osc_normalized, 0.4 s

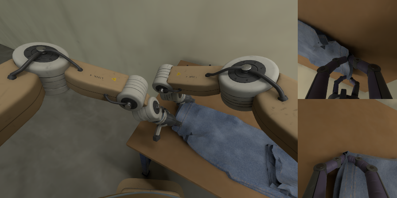R 531 -172 832, 48 -48 -73, -41 -86 30, 0, tips 0 -10 144, 0 6 143. L 385 -93 833, 28 -50 -82, 39 84 -37, 0, tips 0 10 144, 0 -6 144. Base. Head 3 49. Camera 105 5 1319, 66 4 -75, 6 -100 0

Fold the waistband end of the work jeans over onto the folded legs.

[0.006, 0.006, 0.132, 0.101, -0.047, 0.003, 1.00, 0.000, -0.057, 0.038, 0.000, 0.072, 0.063, -0.001, 0.010, 0.125, 0.007, -0.006, 0.000, 1.00, 0.000, 0.044, 0.032, 0.000, -0.056, 0.047, 0.000, 0.000, 0.000, 0.000, 0.000]
